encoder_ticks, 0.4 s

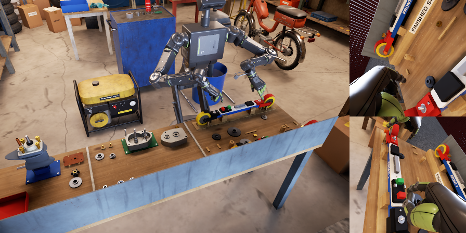R joints 44 41 -44 113 68 -75 -9, 444 -110 154, 0 0 -100, 48 88 0, 0, tips 32 78 95, 29 110 121, 5 40 64, -10 38 59, -22 37 55. L joints 60 45 -72 121 26 -103 57, 464 231 148, -1 40 -92, -100 -3 0, 66, tips 15 8 124, 15 -102 125, 6 -44 74, -10 -40 66, -21 -39 60. Torso joints 441. Base. Camera 1565 -800 1089, -72 28 -64, 35 94 1
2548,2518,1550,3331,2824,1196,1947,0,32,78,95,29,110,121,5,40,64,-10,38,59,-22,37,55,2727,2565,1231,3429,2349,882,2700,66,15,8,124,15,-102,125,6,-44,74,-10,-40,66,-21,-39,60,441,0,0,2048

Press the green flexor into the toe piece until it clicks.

2536,2498,1534,3304,2801,1218,1934,0,33,78,94,29,110,121,5,40,64,-10,38,59,-22,37,56,2727,2411,1262,3386,2364,827,2807,36,15,-14,124,15,-80,125,6,-43,74,-10,-40,66,-21,-39,60,441,0,0,2048
